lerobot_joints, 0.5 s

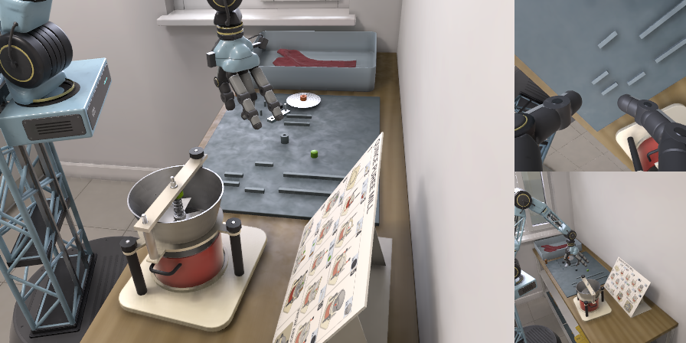R joints 22 16 8 126 -4 38 50, 538 -126 202, 0 0 -100, 49 -87 0, 42, tips 0 -34 175, 30 125 157, 0 31 178, -30 124 157. Torso joints 485. Base. Camera 494 -1170 711, 6 83 -56, 99 -12 -7
{"j1.pos": 21.9, "j2.pos": 15.6, "j3.pos": 8.2, "j4.pos": 126.3, "j5.pos": -4.0, "j6.pos": 38.4, "j7.pos": 50.1, "grip.pos": 27, "thumb_x.pos": 0.0, "thumb_y.pos": -34.0, "thumb_z.pos": 175.4, "index_x.pos": 30.3, "index_y.pos": 124.6, "index_z.pos": 156.7, "middle_x.pos": 0.0, "middle_y.pos": 31.1, "middle_z.pos": 177.7, "ring_x.pos": -30.3, "ring_y.pos": 124.4, "ring_z.pos": 157.2, "t1.pos": 484.7, "forward.pos": 0.0, "left.pos": 0.0, "turn_left.pos": 0.0}

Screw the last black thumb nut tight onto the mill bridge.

{"j1.pos": 7.9, "j2.pos": 21.9, "j3.pos": 7.5, "j4.pos": 123.0, "j5.pos": -4.7, "j6.pos": 35.0, "j7.pos": 80.0, "grip.pos": 28, "thumb_x.pos": 0.0, "thumb_y.pos": -34.2, "thumb_z.pos": 175.4, "index_x.pos": 30.3, "index_y.pos": 124.7, "index_z.pos": 156.6, "middle_x.pos": 0.0, "middle_y.pos": 31.2, "middle_z.pos": 177.7, "ring_x.pos": -30.3, "ring_y.pos": 124.7, "ring_z.pos": 156.9, "t1.pos": 484.8, "forward.pos": 0.0, "left.pos": 0.0, "turn_left.pos": 0.0}
